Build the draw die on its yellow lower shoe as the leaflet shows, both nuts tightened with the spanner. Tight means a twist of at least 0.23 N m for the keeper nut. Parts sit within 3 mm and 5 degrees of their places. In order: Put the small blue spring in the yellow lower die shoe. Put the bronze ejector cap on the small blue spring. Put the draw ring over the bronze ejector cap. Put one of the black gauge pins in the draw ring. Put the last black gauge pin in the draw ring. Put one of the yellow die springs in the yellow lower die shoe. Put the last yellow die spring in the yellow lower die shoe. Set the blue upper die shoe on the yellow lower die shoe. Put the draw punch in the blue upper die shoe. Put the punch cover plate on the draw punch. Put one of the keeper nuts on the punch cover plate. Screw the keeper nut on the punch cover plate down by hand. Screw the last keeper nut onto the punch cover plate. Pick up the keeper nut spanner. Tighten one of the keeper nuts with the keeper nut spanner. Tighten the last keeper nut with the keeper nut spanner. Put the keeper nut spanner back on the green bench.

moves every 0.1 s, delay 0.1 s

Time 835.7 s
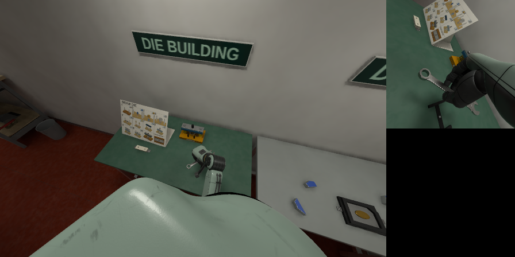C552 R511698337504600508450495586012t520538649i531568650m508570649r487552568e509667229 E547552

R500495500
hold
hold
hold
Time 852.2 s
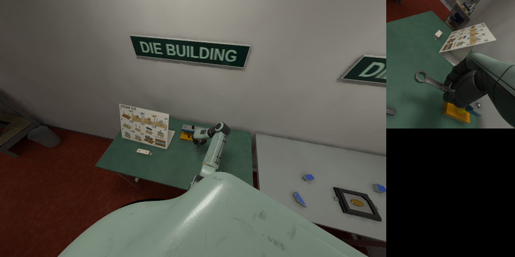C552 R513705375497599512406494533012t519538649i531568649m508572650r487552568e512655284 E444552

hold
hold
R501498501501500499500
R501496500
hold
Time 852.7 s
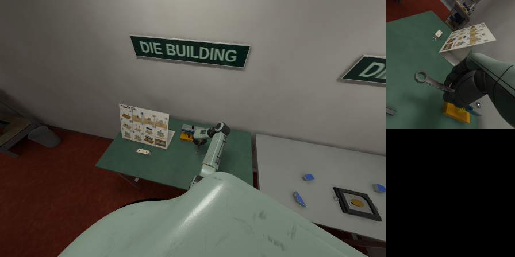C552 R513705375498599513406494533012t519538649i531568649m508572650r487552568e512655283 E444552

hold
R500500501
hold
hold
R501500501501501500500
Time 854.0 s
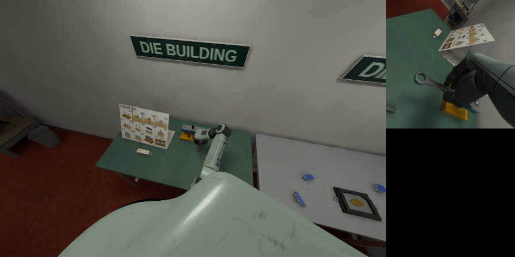C552 R514705375498599516406493534013t519538649i531567649m509573650r487552568e512656282 E444552

R501499509
R500501506
R500500506
R499499504
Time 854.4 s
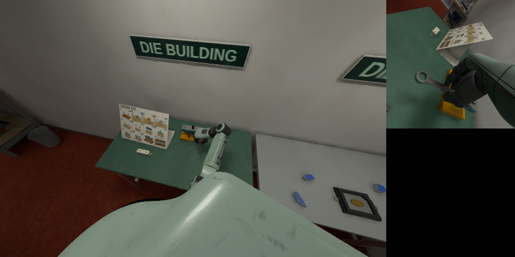C552 R515705378498599517406492534013t519538649i530567649m508572649r487552568e512655283 E444552

R499498504
R500499506
R500500507
hold
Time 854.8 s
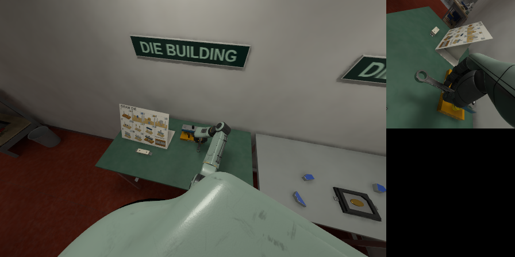C552 R514705380498599517406492534013t520538649i530568649m508572649r487552568e513654286 E444552

hold
hold
hold
R496499501500505500500
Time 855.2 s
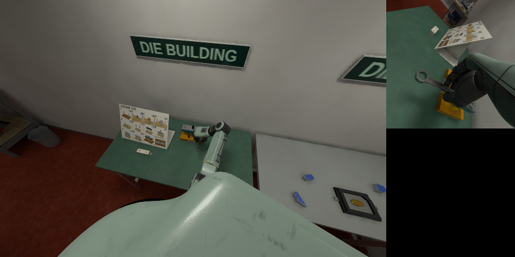C552 R514705380498598517406493534013t519538649i530568649m508572649r487552568e513654286 E444552

R491499502500510500500
R488499503500513500500
R487500503501514500500
R486500504501515501500
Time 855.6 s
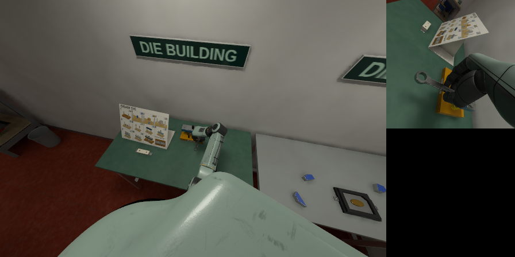C552 R510705382502599517414493550013t519538649i530567649m508572649r487552568e508657280 E444552

R485499506501516501500
R484499508501517500500
R485500508501517500500
R486499509501516500500
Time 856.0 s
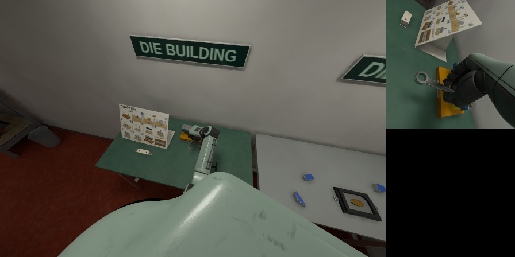C552 R504705384505598516430492571013t518538649i530567649m508572649r487552568e503660275 E444552

R487499510501516500500t504519494m499492497
R488499511501515500500
R489499511501514500500
R489499511501514500500i499494498
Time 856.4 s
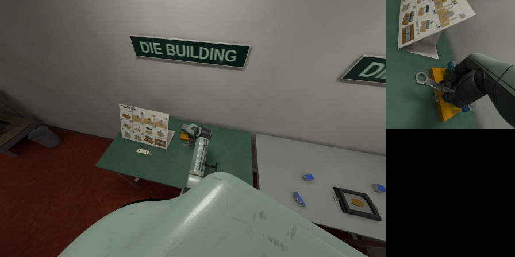C552 R499705388509598515447492585013t518537649i530566649m508572649r487552568e499661273 E444552

R490499511501513500500
R492499511501512500500
R493499510501511500500
R494499509501510500500
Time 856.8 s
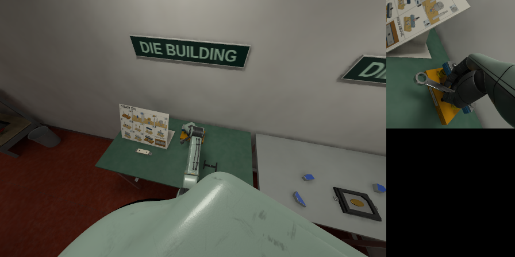C552 R496705392511598513462492592013t518537649i530566649m508572649r487552568e497662273 E444552

R495498509501508500500
R496498508500506500500
R497499507500505500500
R498499505501504500500
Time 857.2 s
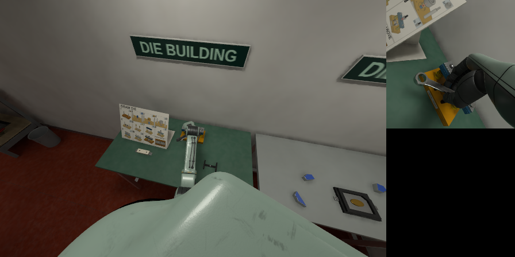C552 R495705394513599512474492596013t518536649i530566649m508572649r487552568e495661275 E444552

R498499504
R499499503500501500500
R499499503t506520494
hold
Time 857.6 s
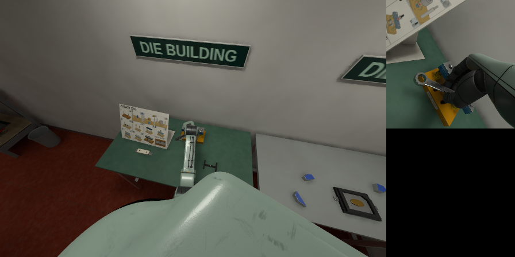C552 R494705395513599511476492597013t518536649i530566649m508572649r487552568e494661275 E444552

hold
R497499507501505500500
R496499511501510500500
R496499511501510499500
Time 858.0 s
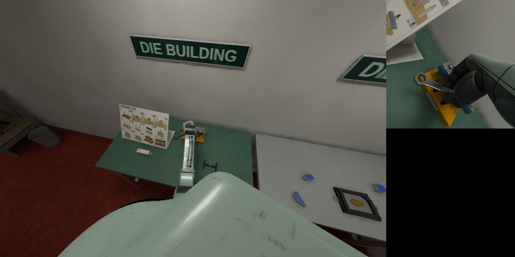C552 R494705397513599511483492598013t519536649i530565649m508571649r487552568e493660277 E444552

R496499509501507499500
R498499506500504500500
hold
hold
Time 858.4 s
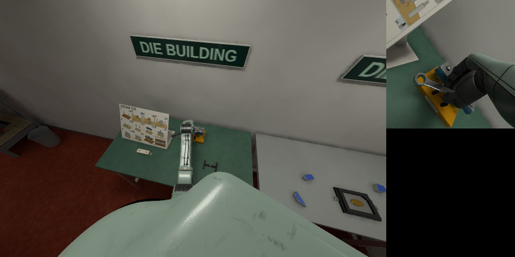C552 R493705398514598510489492599013t519536649i530565649m508571649r487552568e492660278 E444552

hold
R501499498501495500500
R502499493500490500500
R499499491500493500500
R493500491
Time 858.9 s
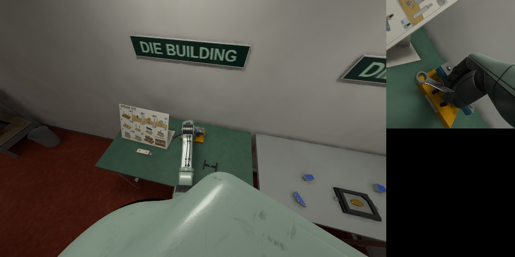C552 R493705396514598511481491598013t519538649i530567649m508572650r487552568e493661275 E444552

R490500491
R491498492
R495489495499502500500
R499482496499505500500
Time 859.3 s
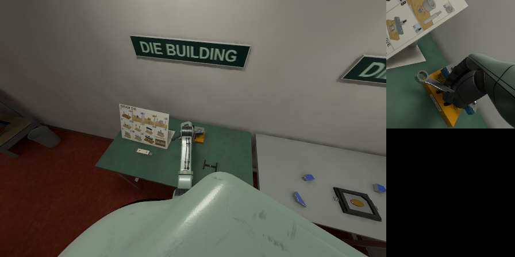C552 R490704393514598511480491598012t521538649i530569650m507571649r487552568e493662273 E444552

R500485496500511500500
R500493493500516500500t501518494i498489496m500496499
R500498492499518500500
R500500492499518499500
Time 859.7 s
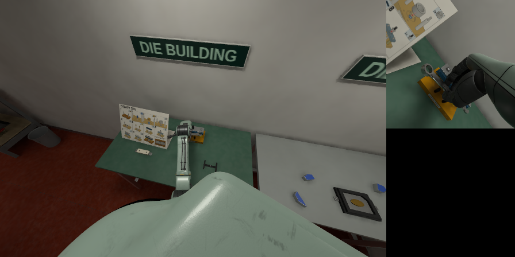C552 R490699390515599508499492600011t521540648i531570650m507569649r487552568e490662271 E444552

R501503492499518499500
R502504493500518500500
R501505493500518500500
R501505492499519499500t502516495
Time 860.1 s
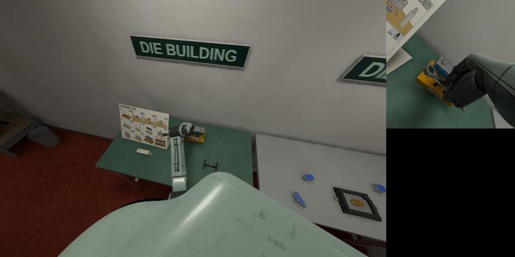C552 R490700387516599503527492596010t520540648i531570650m508570649r487552568e488662271 E444552

R500505492499518499500
R500506492499518500500
R501506493499518500500
R501506493499518499500
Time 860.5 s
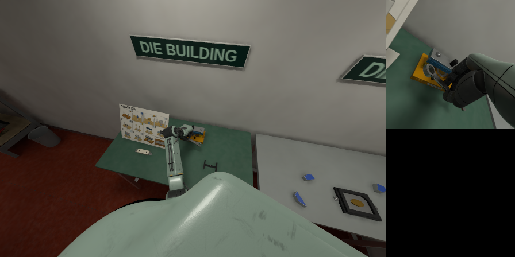C552 R491703383517599498550493586010t520540648i531570650m508570649r487552568e486662272 E444552

R501507492499518499500
R501508492500518500500
R501507493500518500500
R502507492499518500500
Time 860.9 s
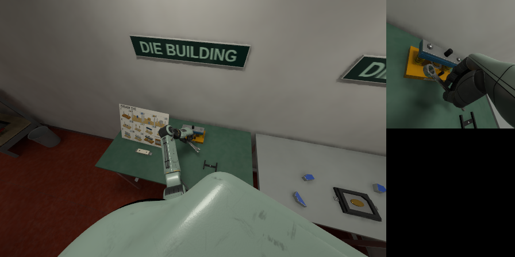C552 R491707379515599493575493566010t520540648i531570650m508570649r487552568e483659277 E444552

R502509492499518500500
R501509493499518500500
R501508492499518500500
R501508492499518500500
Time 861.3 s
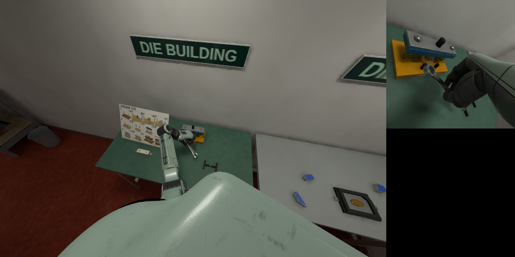C552 R492711376512599488590494543010t520540648i531570650m508570649r487552568e480657283 E444552

R501509492499518501500
R502509492500518501500
R502510492500518500500t501516496i498488496
R502510492499518500500
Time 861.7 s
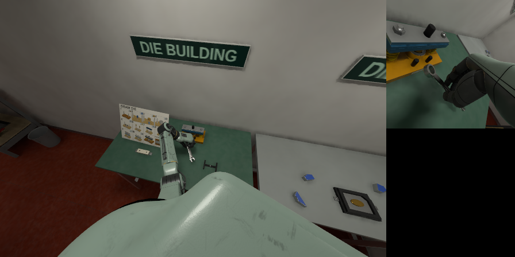C552 R493715372508599486599495516010t520540648i531570650m508570649r487552568e479653289 E444552

R502510492499518501500
R502510492500518501500
R502510492500519500500
R502512492499519500500t504517495i497486495m500495498
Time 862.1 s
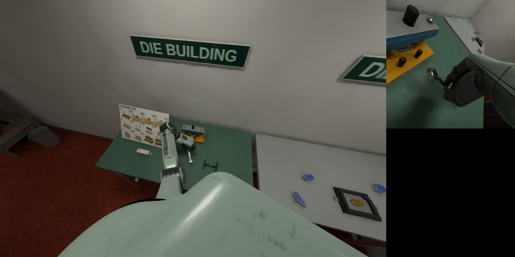C552 R493719369503599484600495491008t518541649i531569650m507567648r487552568e479650293 E444552

R501513492499518501500
R501514492500517501500
R502515493500515501500t502509497i500496499m500497500
R502514495500512501500t500493502i501504502m501505503r500497512
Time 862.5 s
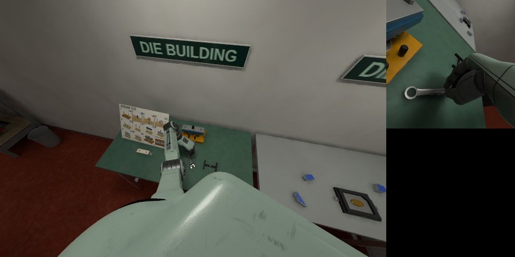C552 R494726365498599483592496461000t519550646i529561648m507563647r487552568e480643303 E444552

R501510497500507500500t500497503i501501502m501502503
Rt500498502i501499501m501499502
Rt500502501
Rt500503499i500498499m500499499
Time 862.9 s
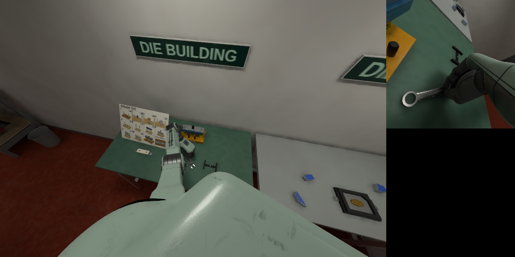C552 R494730364496599484588496453000t519547649i531563650m509564650r487549579e480641305 E444552

R500498500t501510497i498495498m499497498r500500498
R500494500t502516494i498492497m499494497r500500496
R500490500t502516494i498492497m499493497
R500489500t501507498i499496499m500498499r500500496
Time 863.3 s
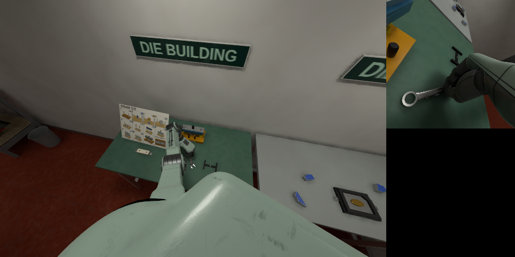C552 R494728364496599484588496453000t519551648i531561649m508562649r487549577e481642304 E444552

R500490499t501501500i499499500m500501501r500500497
Rt501500500i500499500r500500497
Rt500501499r500501497
Rr500501499
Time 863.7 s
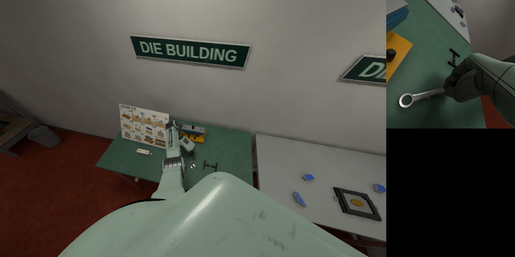C552 R494725364496599484588496453000t519550648i531562650m508563650r487549573e481644303 E444552

hold
Ri499500500
Rt500493503i501511503m499495495
Rt500475505i499530505m498486477r500500502
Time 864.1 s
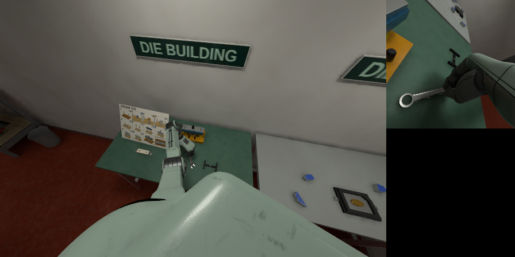C552 R494725364496599484588496453000t519548648i531564651m508562648r487550572e481644303 E444552

Rt498459504i494549502m499485457r500499505
Rt502455499i492545497m500494454r500499506
Rt501463495i490532494m502503466r500499506
Rt501476495i493517495
